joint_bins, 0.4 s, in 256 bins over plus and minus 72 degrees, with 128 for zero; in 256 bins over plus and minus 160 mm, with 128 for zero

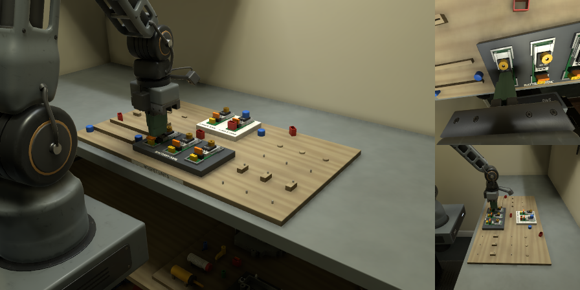R joints -11 10 129 0 41 14, 393 66 60, 0 0 -100, -5 -100 0, 0. Torso joints 462. Base. Camera -215 -549 426, 72 54 -43, 59 -81 -2

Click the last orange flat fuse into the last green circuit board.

128 129 128 128 126 128 0 128 128 128 128
